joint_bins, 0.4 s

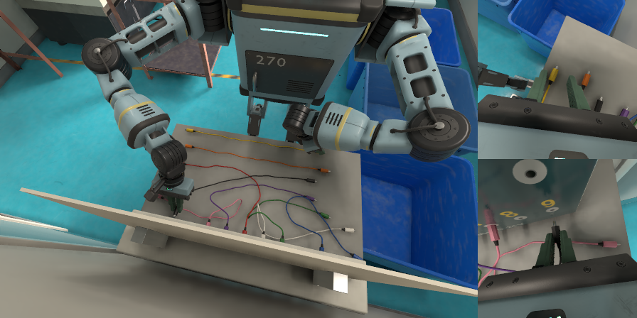R joints 99 48 -105 100 -123 58 -114, 561 -268 72, 46 -1 -89, -2 -100 0, 12. L joints 101 18 -118 126 -91 98 31, 241 174 62, -12 56 -82, 98 19 -1, 36. Torso joints 492. Base. Camera 675 -15 765, -42 -12 -90, -21 98 -3

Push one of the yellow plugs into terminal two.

128 128 128 128 128 128 128 0 124 130 124 130 124 125 136 83 128 128 128 128
